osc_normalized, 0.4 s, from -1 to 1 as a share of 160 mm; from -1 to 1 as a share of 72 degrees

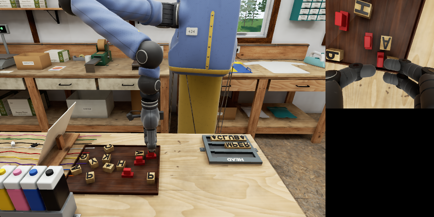R 744 -118 67, -1 0 -100, -93 -36 1, 14, tips 0 -19 158, 15 17 160, -15 17 160. Base. Camera 1360 93 554, -87 -23 -44, -25 97 0

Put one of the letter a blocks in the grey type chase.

[-0.001, -0.012, -0.037, 0.000, 0.000, 0.000, 0.82, 0.000, 0.000, 0.000, 0.000, 0.000, 0.000, 0.000, 0.000, 0.000, 0.000, 0.000, 0.000]
